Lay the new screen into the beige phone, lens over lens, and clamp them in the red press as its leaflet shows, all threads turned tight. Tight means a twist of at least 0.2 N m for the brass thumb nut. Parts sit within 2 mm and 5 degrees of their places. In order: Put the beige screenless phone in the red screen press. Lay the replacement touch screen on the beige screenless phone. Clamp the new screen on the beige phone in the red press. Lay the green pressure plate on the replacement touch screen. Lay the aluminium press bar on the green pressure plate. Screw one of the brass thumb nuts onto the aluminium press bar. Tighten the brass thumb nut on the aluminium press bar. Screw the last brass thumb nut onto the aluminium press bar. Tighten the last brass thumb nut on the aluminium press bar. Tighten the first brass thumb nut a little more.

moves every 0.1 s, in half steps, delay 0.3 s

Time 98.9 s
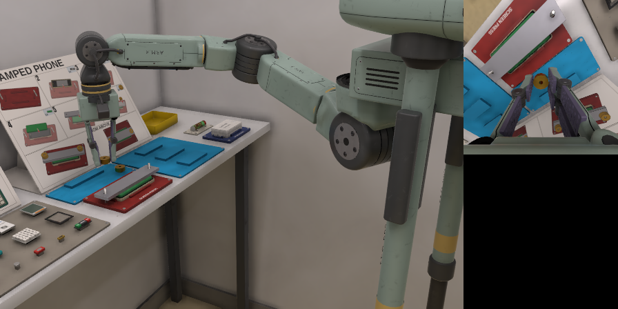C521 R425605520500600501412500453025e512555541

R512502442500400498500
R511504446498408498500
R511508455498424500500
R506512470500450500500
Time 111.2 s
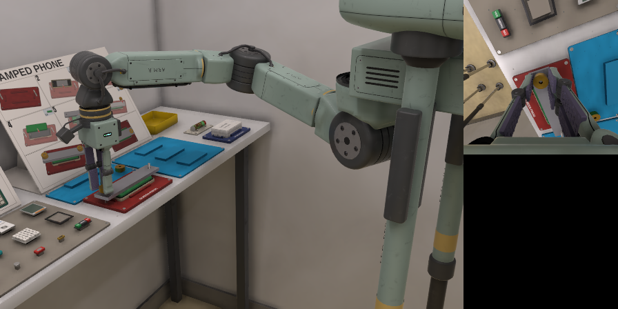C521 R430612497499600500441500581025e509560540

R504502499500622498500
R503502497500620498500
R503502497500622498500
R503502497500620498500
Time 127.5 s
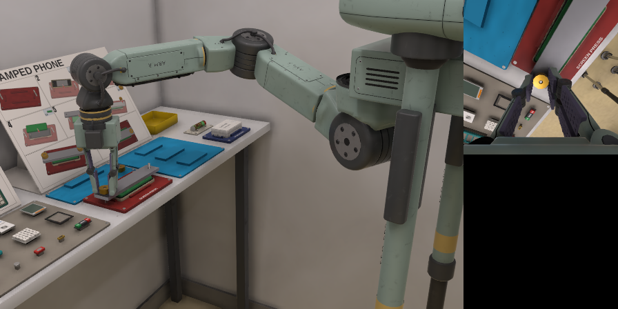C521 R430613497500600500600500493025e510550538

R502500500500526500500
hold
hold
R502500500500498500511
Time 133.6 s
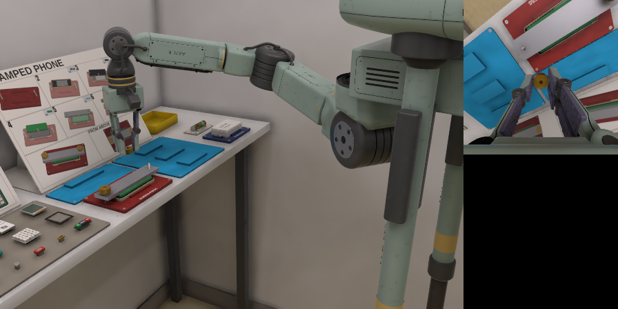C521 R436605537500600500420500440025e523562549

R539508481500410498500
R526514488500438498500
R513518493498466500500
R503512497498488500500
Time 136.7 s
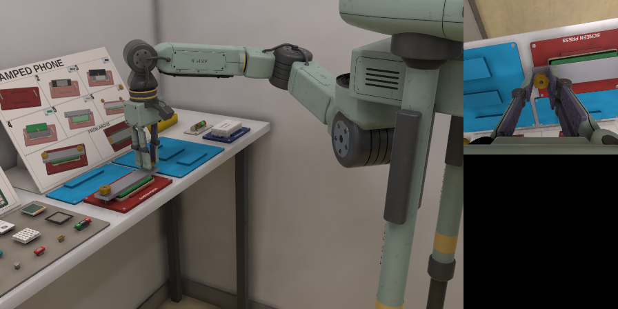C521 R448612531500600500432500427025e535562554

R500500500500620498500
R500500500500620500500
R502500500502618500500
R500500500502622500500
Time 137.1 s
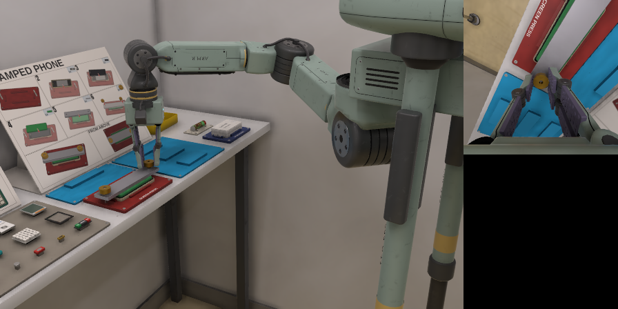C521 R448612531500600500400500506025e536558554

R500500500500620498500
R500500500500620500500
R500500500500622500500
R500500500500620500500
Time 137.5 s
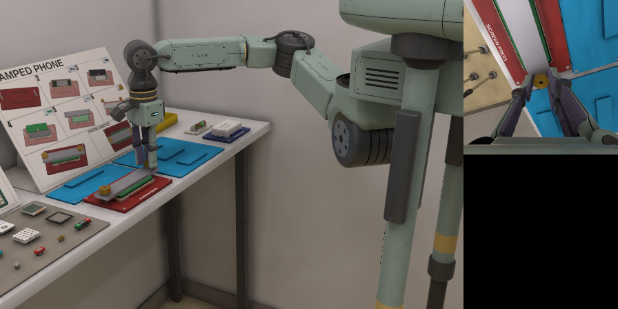C521 R448612531500600500441500581025e536554553

R500500500500620498500
R502500500500620498500e496500499
R502500500500620498500e498508502
R502500500500622500500e500500500
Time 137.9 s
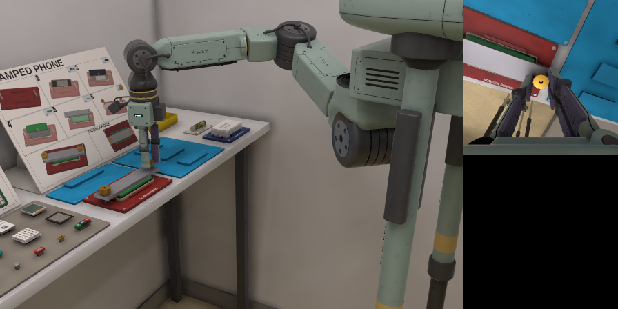C521 R448612531500600500525500597025e537548551

R502500500500622500500e500504502
R502500500500620498500
R502500500500620498500e498498498
R502500500500618498500e500506502
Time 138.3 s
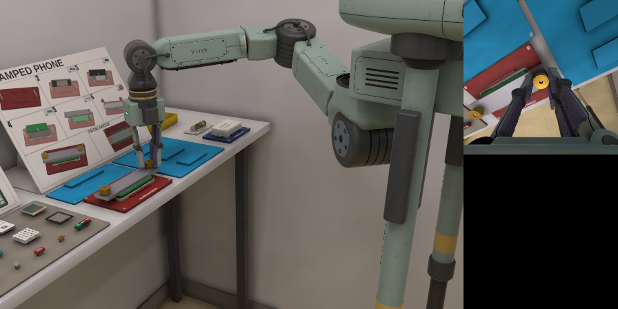C521 R448612531500600500591500542025e537547551

R502500500500622500500
R502500500500612500500
R502500500500572498500
R500500500500528498500
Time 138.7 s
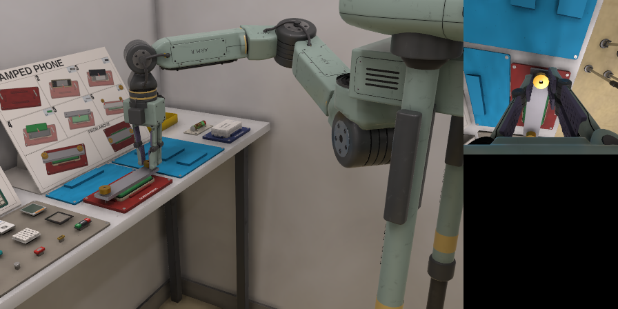C521 R448612531500600500590500457025e537548551

hold
hold
R500500500500450500510e500520508
R500500500500402500509
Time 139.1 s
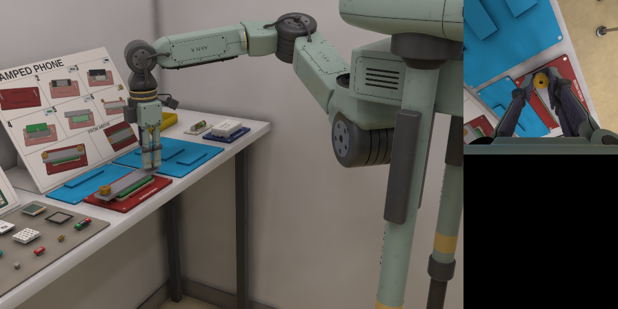C521 R448612531500600500555500417025e537544550

R500500498500382500500
R500500498500378500500
R500500498500380500500
R500500500500378500500
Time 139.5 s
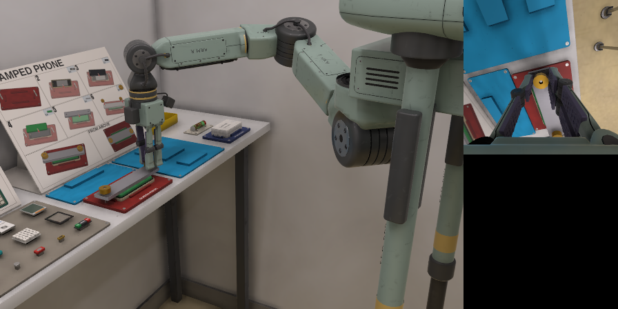C521 R448612531500600500580500440029e536547551

R500500500498380500500
R500500500500380500500
R500500500500380500500
R502500500500380500500
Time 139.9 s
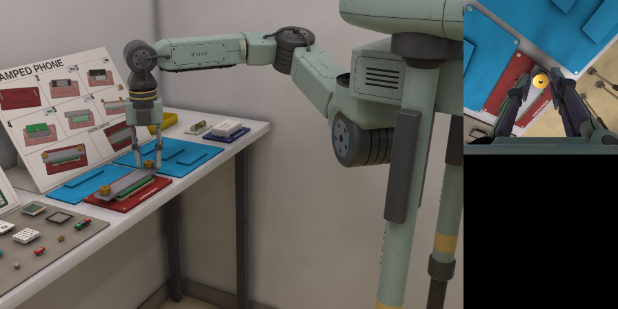C521 R448612531500600500597500524034e536553553

R500500500500380500500e497528505
R500500500500378500500
R500502500500378500500
R500500500500380500500
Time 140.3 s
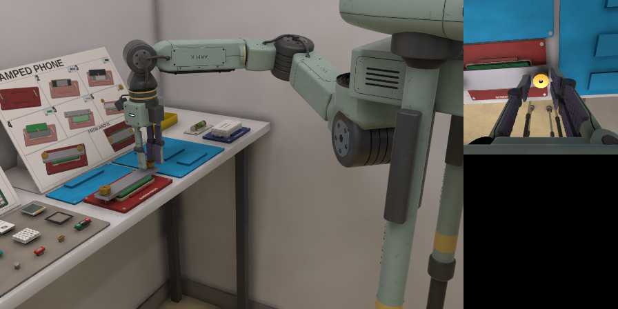C521 R448612531500600500544500590034e536557554

R500500500500382500500
R500500500500380500500
R502500500500380500500
R500500500500382500500
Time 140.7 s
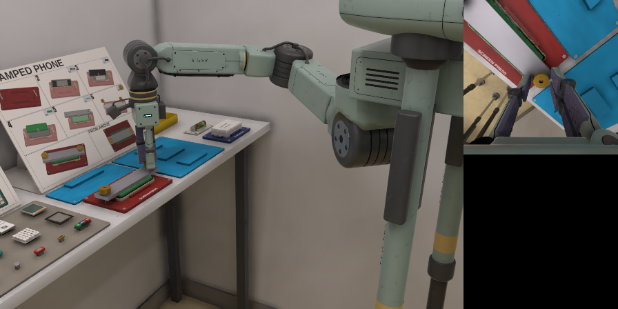C521 R448612531500600500457500590034e535562554

R500500502500382500500
R500500500500378500500
R500500500500380500500e500500500
R500500500500378500500e500486498
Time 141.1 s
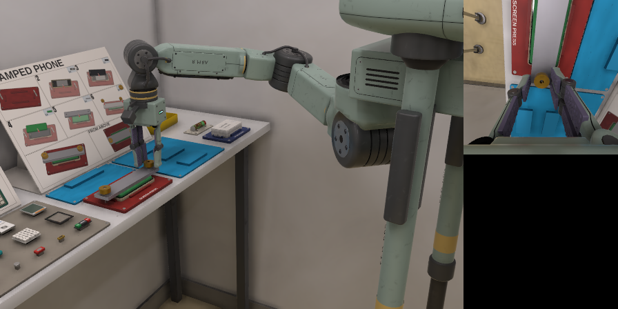C521 R449612531500600500403500526034e535565555

R500500502500380500500
R500500502500398500487
R500502500500480500500
R500500500500566500500
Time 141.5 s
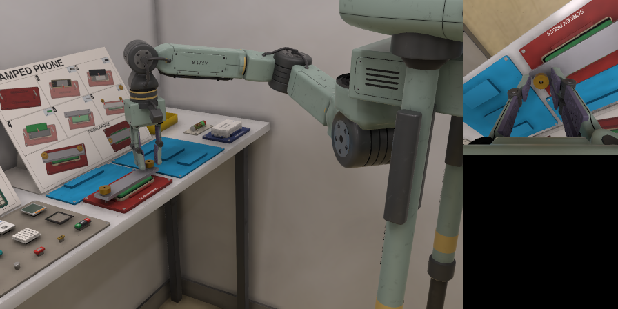C521 R449612531500600500420500440034e535565555

R500500500500614500500
R500498502500622500500
R500498502500624498500
R500500502500624498495
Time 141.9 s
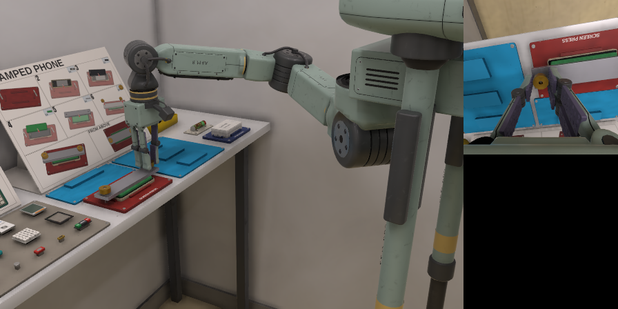C521 R448612531500600500432500427025e535564555

R502500502502624500500
R502500502502624500500
R502500502500626498500
R502500502500624498500
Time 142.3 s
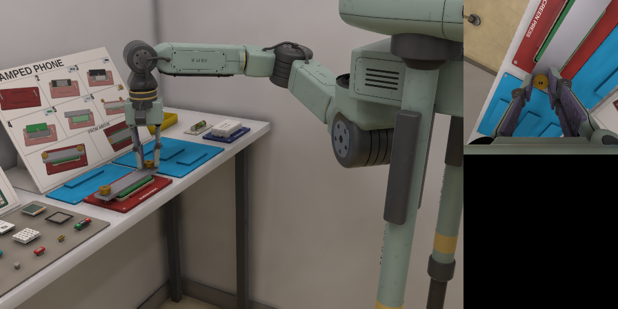C521 R448612531500600499400500506025e535561554

R502500500502624498500
R502500500502626498500
R502500500500626500500
R502500500500624500500
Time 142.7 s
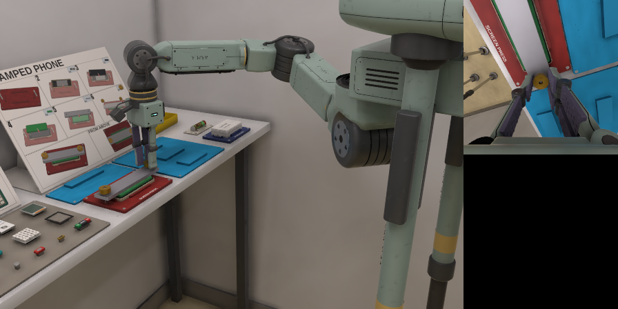C521 R448612531500600499442500581025e536557553

R502500500500624498500
R502500500500622498500
R502500500500624498500e500476492
R502498500500622498500e498500500
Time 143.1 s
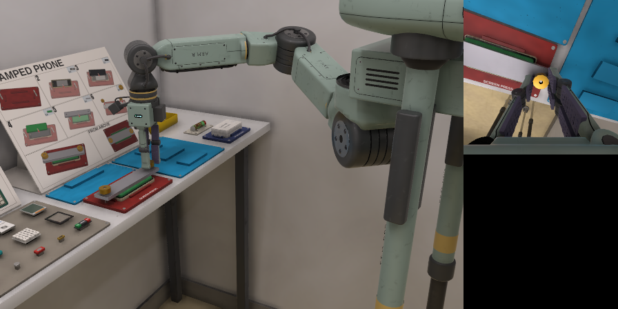C521 R448612531499600500528500596025e536551552

R502498500500622498500e498502500
R502498500500622500500e498498498
R502500500500622500500e498504500
R500500500500624498500
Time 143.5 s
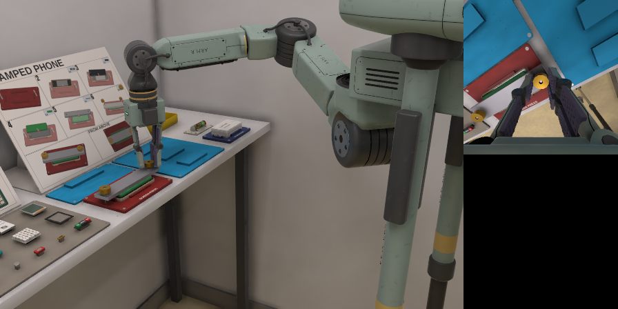C521 R448612531500600500592500538024e537548551

R500500500500624498500e498482492
R500500500500616498500
R500498500500574500500
hold
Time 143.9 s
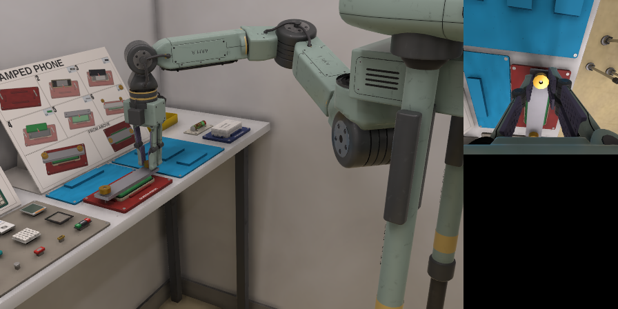C521 R448612531500600500588500452024e537547551

R500498500500504500500
hold
R500498500500492500510
R500498500500450500509
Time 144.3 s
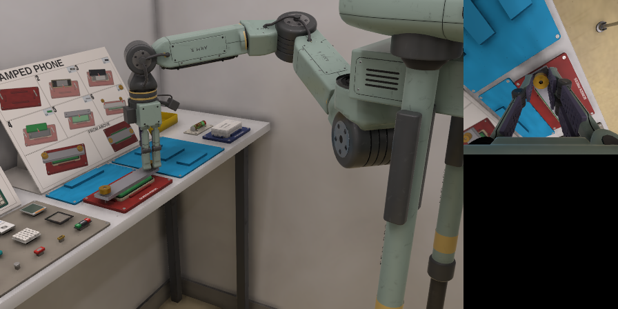C521 R448612531500600500550500413024e537544549

R500500500500406500500
R500502500500382500500
R500502500500378500500
R502500498500378500500
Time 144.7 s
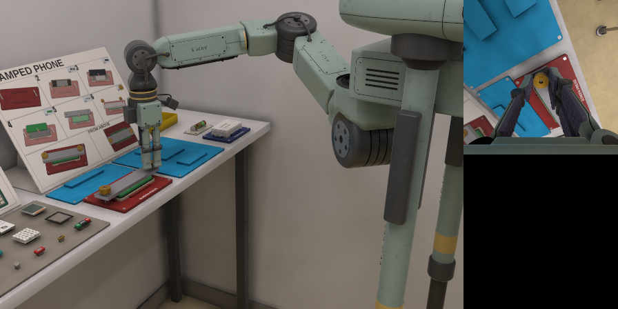C521 R448612531500600500562500421030e537544550

R500500498500378500500
R500500500500378500500e498530509
R500500500500376500500
R500502500500378500500
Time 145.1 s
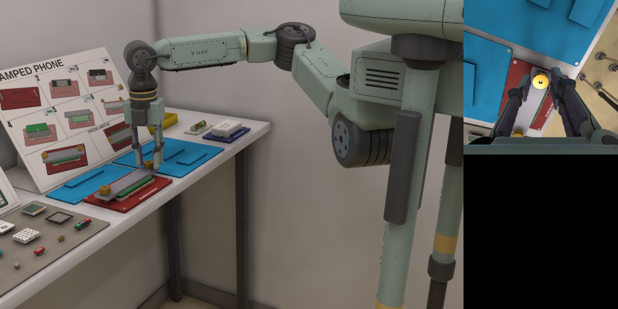C521 R448612531500600500600500497034e536550552

R500500498500378500500
R500500500500376500500
R500500500500378500500
R502500500500380500500
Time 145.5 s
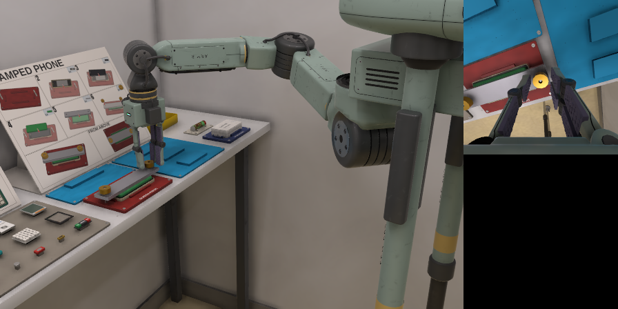C521 R448612531500600500566500575034e536556553

R500500500500380500500
R500500500500376500500
R500500500500378500500
R500500500500378500500
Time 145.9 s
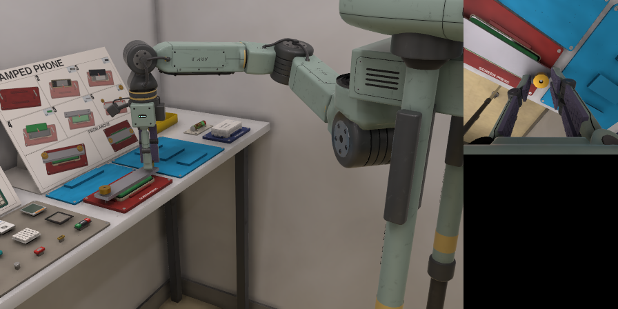C521 R448612531500600500483500599034e535560554

R500500502500378500500e497524503
R500500502500378500500
R500502500500376500500
R500500500500376500500
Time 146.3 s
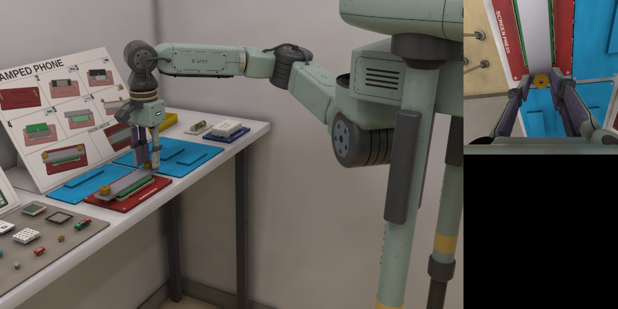C521 R448612531500600500412500548034e535563554

R500500500500380500500e500486498
R500500500500380500500
R500500500500394500487
R500500500500480500500
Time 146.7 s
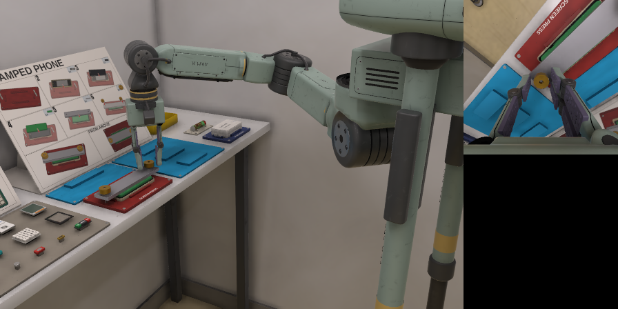C521 R448612531500600500408500461034e534567555

R500500500500566500500
R500500500500612500500
R500500500500622500500
R500500500500624498500
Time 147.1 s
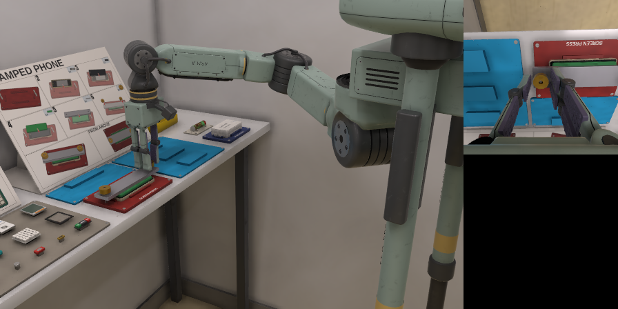C521 R448612531500600499446500416030e535565555

R500500500500622498500
R500500500500622500500
R502500500502622500500
R502500500502624500500
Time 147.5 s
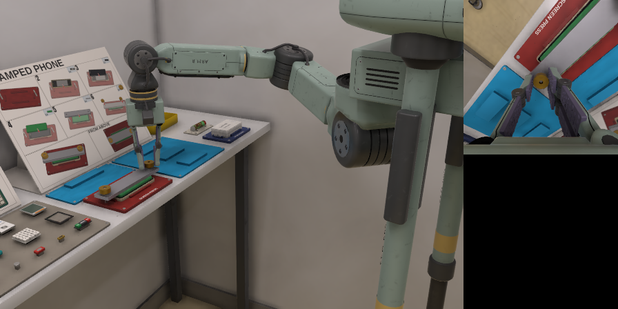C521 R448612531500600499401500486025e535562554

R502500500500620500500
R502500500500624500500
R502500500500622498500
R502500500500622498500
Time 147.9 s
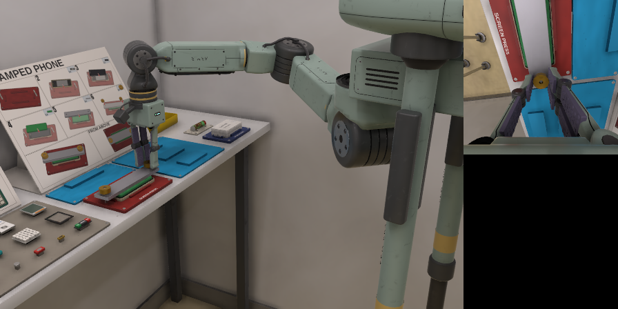C521 R448612531500600500426500568025e536558554

R502500500500620498500
R502500500500620498500
R502500500500622498500
R502500500500622498500e501480494
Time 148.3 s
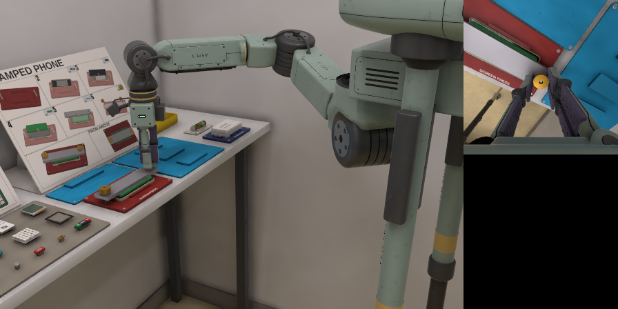C521 R448612531500600500508500600025e536553553

R502500500500624498500e500494498
R502500500502624498500
R502500500502620498500e498504500
R502500500500622498500e498508502
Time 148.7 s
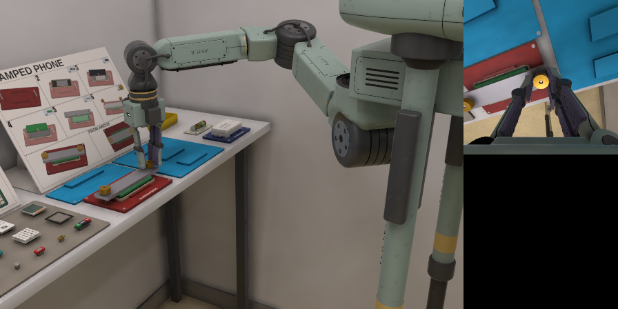C521 R448612531500600499582501557025e537548551

R502500500500624500500
R502500500500622500500
R502500500500614500500
R500500500500572498500
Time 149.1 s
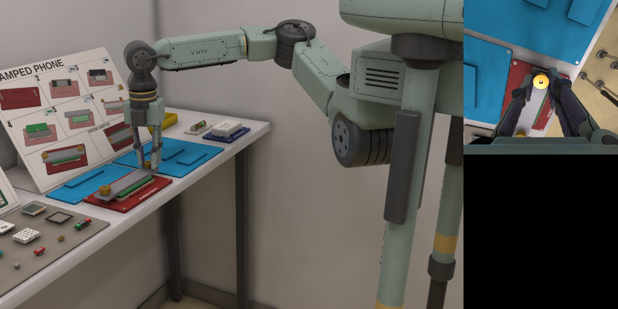C521 R448612531500600500596500471025e536548551

hold
R500500500500504500500
hold
hold
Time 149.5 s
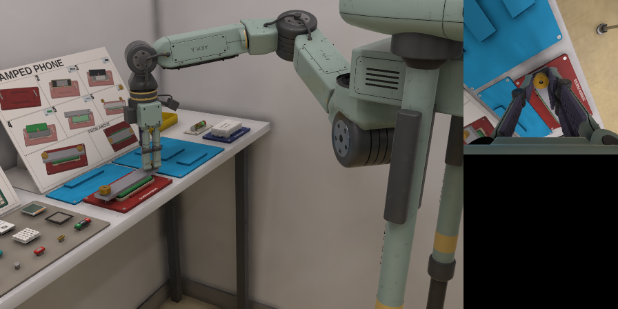C521 R448612531500600500550500414025e537543549

R500500500500450500510
R500500500500400500509
R500500498500378500500e499534513
R500500498500380500500
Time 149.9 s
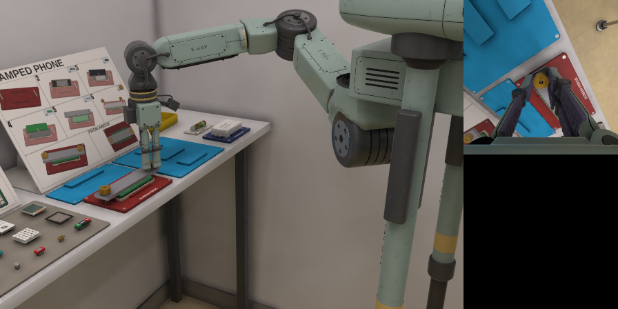C521 R448612531500600500549500413025e537543549

R500500498500380500500
R500500500500378500500
R500502500500378500500
R500500500500376500500
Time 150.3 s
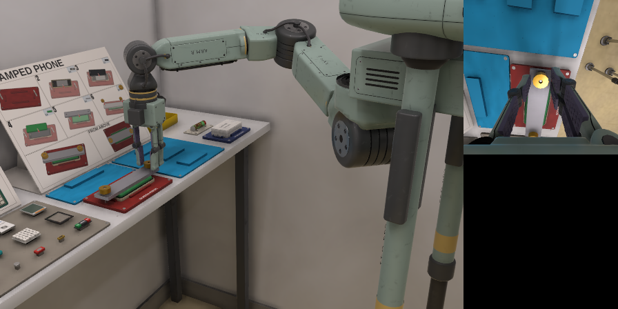C521 R448612531500600500596500474034e536549551

R502500500500378500500
R500500500500380500500
R500500500500380500500
R500500500500376500500
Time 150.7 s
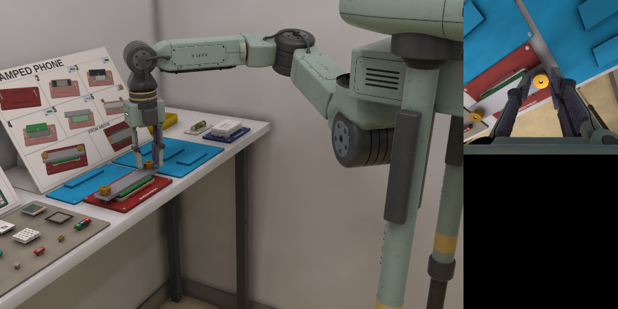C521 R448612531500600500581500559034e536554553

R500500500498378500500e497528505
R500500500500378500500
R500502500500380500500
R502500500500376500500
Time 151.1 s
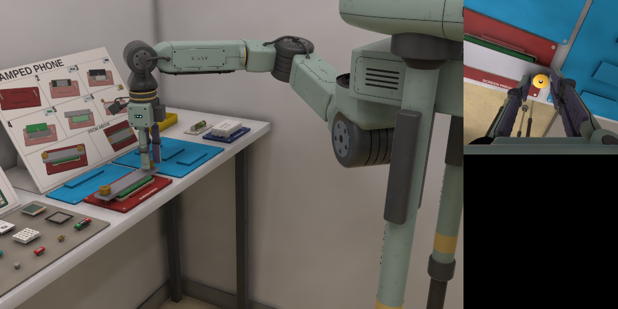C521 R448612531500600500505500600034e536558554

R500500500500378500500
R500500500500378500500
R500500500500380500500
R500500500500380500500
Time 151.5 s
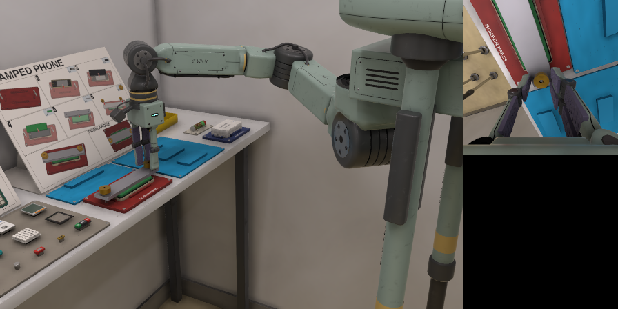C521 R449612531500600500425500567034e535563554

R500500500500378500500
R500500500500376500500
R500500500500376500500e502490500
R500500500500396500487
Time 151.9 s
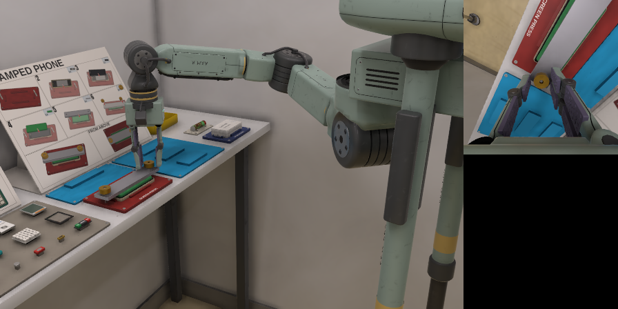C521 R449612531500600500401500484034e535565555

R500500502500476500500
R500502500500566500500
R500500500500614500500
R500500500500622500500
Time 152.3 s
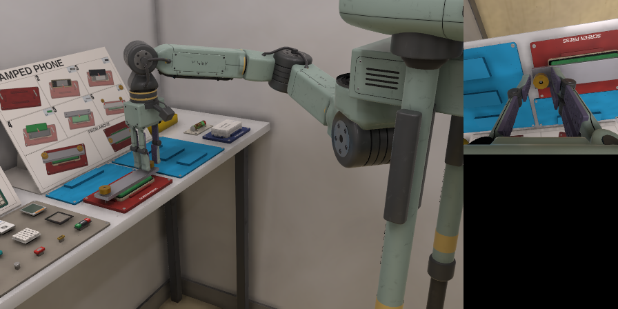C521 R449612531500600500447500415034e535565555

R500500502500620500500
R500500502500622500495
R502500502500622498500
R502500500500620498500
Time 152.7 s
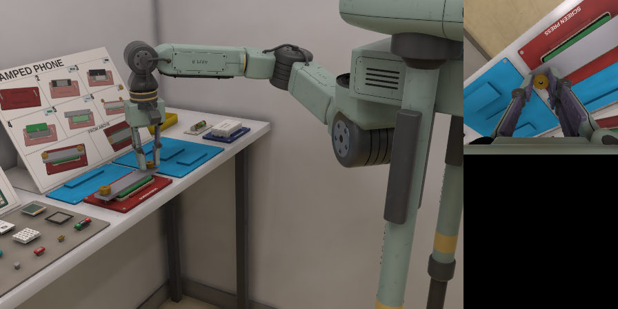C521 R448612531500600500407500464025e535563554

R502500500502622498500
R502500500502622498500
R502500500500620498500
R502500500500620500500
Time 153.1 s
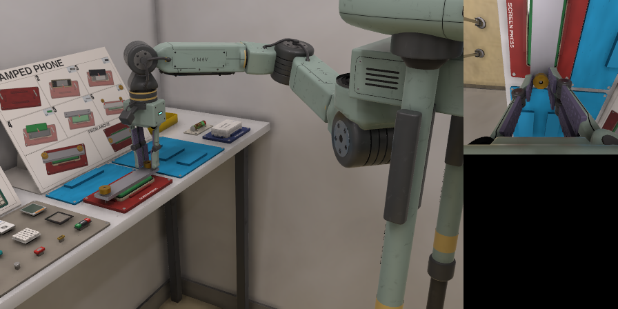C521 R448612531500600499413500550025e536559554

R502500500500624500500
R502500500500622498500
R502500500500624498500
R502500500500620498500
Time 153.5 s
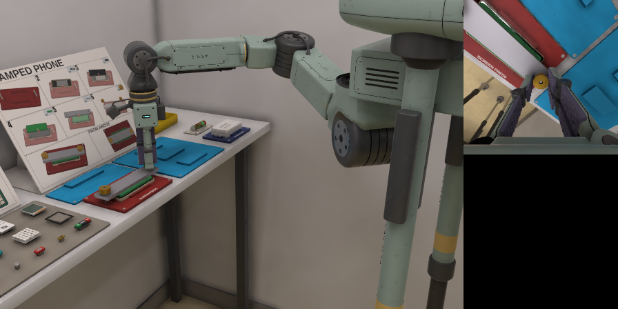C521 R448612531500600500485500599025e536554553

R502500500500622498500e499490496
R502500500500624498500e500496498
R502500498500622498500e500500500
R502500498500620498500e498504500
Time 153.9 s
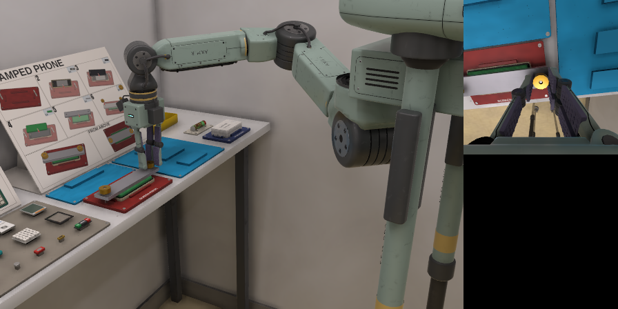C521 R448612531500600500567501574025e537548551

R502500498500622498500
R502500500500622500500
R500500500500620500500e500472490
R500500500500614498500
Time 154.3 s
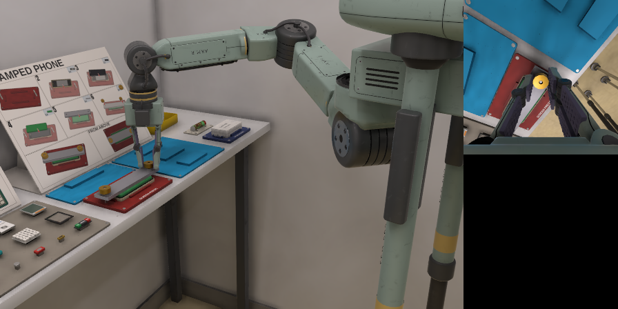C521 R448612531500600500600500493025e537548551

R500500500500574498500
R500500500500528500500
R500500500500506500500
hold
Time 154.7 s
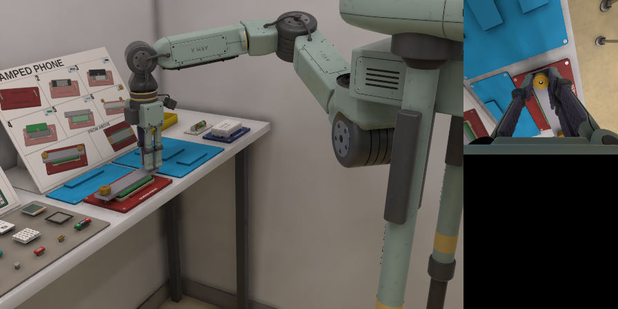C521 R448612531500600500559500420025e537543549

hold
R500500500500454500510
R500500500500408500508
R500500498500388500500
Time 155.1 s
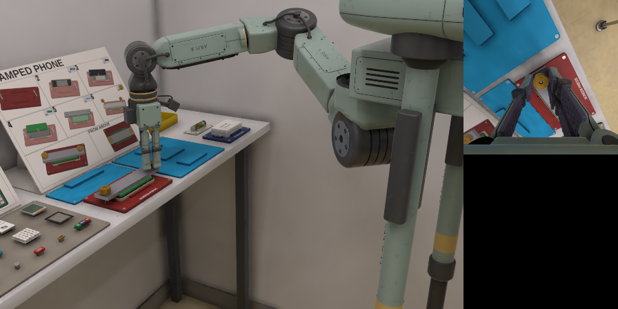C521 R448612531500600500549500413025e537542549

R500500498500384500500
R500500500500386500500e499536513
R500500500500388500500
R500500500500386500500
